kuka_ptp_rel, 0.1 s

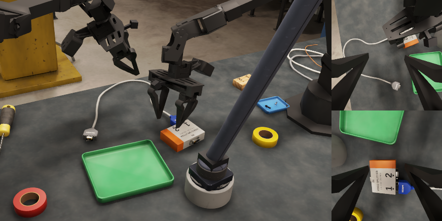R joints 67 21 94 17 60 144, 190 -28 65, -19 19 -96, 98 11 -18, 66. L joints 54 19 80 25 66 115, 297 15 170, -15 -46 -88, -93 35 -3, 66. Camera -448 470 636, 66 -50 -56, -57 -82 6

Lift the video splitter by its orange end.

R: PTP_REL {A1 -0.11, A2 0.58, A3 0.79, A4 1.19, A5 -0.82, A6 -0.74}
